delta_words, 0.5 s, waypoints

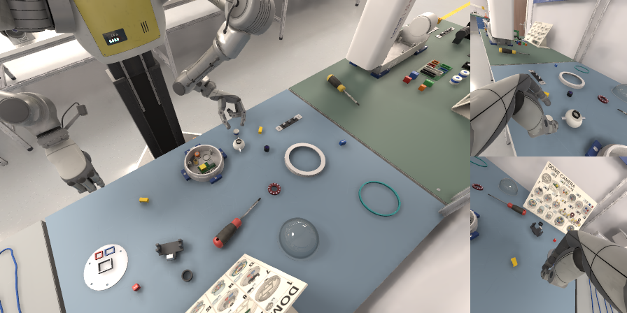R -402 562 326, 0 100 0, 57 0 -82, 0, tips 17 40 133, 20 53 135, 7 47 73, -11 45 65. L -28 655 627, 20 67 -71, -96 0 -26, 21, tips 14 -24 134, 17 -77 135, 7 -47 80, -11 -43 72. Base. Camera 705, -3 81 59, 100 4 0

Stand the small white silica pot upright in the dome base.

R right 0t501503499i500502500m500500500r500500500 L down 36 tipaway 0 close 1t500500500i500500500m500500500r500500499 B500500500
